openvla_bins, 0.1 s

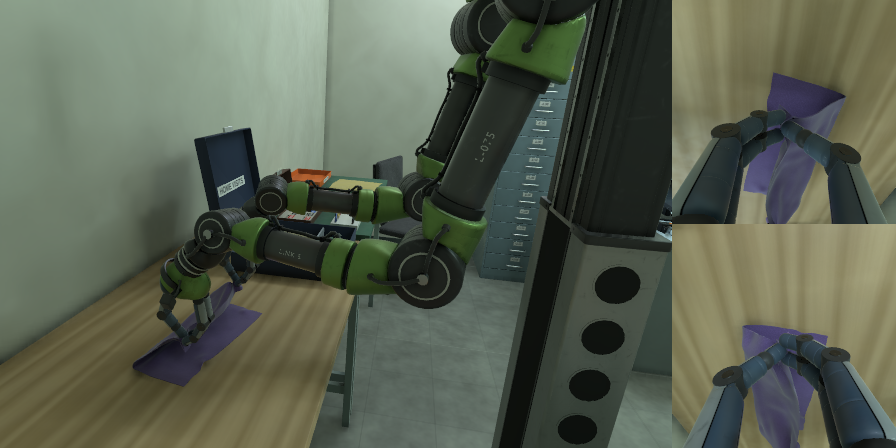R -239 134 1032, -11 95 31, 98 16 -14, 0, tips 0 -6 145, 12 3 146, -12 3 146. L -284 209 794, -11 94 33, -98 -15 10, 0, tips 0 6 141, 12 -6 144, -12 -6 144. Base. Camera 1356, 5 -95 -31

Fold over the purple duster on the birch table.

126 126 127 128 129 131 0 128 128 128 128 128 128 128 128 128 124 126 128 129 127 130 0 128 128 128 128 128 128 128 128 128 128 128 128
